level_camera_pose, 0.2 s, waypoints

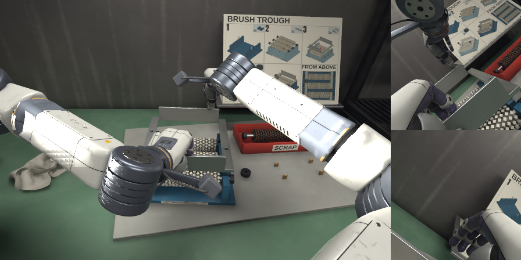R 52 301 602, -3 91 40, -7 -40 91, 33, tips 15 23 124, 21 71 126, 4 71 125, -12 72 122, -28 73 109. L -10 353 389, 15 89 44, -22 46 -86, 1, tips 16 -37 124, 22 -55 125, 4 -51 124, -13 -50 122, -28 -50 108. Base. Camera 507, 2 56 83, 100 -4 0
R513575400497591540493460591033t500500500i500500500m500500500r500500500l500500500 L498588347515589544478546414001t500500500i500500500m500500500r500500500l500500500 B500500500

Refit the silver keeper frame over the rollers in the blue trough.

R513579400497592540493460591023t500505500i500494500m500495500r500495500l500495500 L497588347515588545478548415000t501460478i497520491m500509494l502503499 B500500501
